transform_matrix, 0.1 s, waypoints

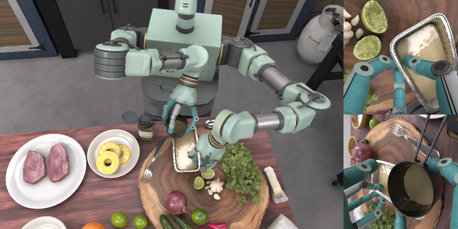R 379 10 151, 70 -17 -69, -66 22 -72, 77, tips 0 -45 146, 41 24 147, -41 24 147. L 467 104 101, 6 -25 -97, 22 -94 26, 6, tips 0 12 146, 7 -6 146, -9 -8 145. Camera 845 38 1019, -51 -5 -86, -12 99 2
right matrix: -0.277 -0.659 0.699 0.379 -0.960 0.218 -0.175 0.010 -0.037 -0.720 -0.693 0.151; gripper: 0.077; thumb: 0.000 -0.045 0.146; index: 0.041 0.024 0.147; middle: -0.041 0.024 0.147
left matrix: 0.973 0.225 0.060 0.467 0.233 -0.939 -0.252 0.104 0.000 0.259 -0.966 0.101; gripper: 0.006; thumb: 0.000 0.012 0.146; index: 0.007 -0.006 0.146; middle: -0.009 -0.008 0.145

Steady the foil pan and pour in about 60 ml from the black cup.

right matrix: -0.269 -0.666 0.696 0.379 -0.963 0.208 -0.173 0.010 -0.029 -0.716 -0.697 0.151; gripper: 0.062; index: -0.002 0.015 0.132; middle: 0.004 0.017 0.132
left matrix: 0.974 0.218 0.058 0.467 0.226 -0.941 -0.251 0.104 0.000 0.258 -0.966 0.101; gripper: 0.000; thumb: 0.000 0.007 0.144; index: 0.005 -0.002 0.143; middle: -0.007 -0.004 0.144
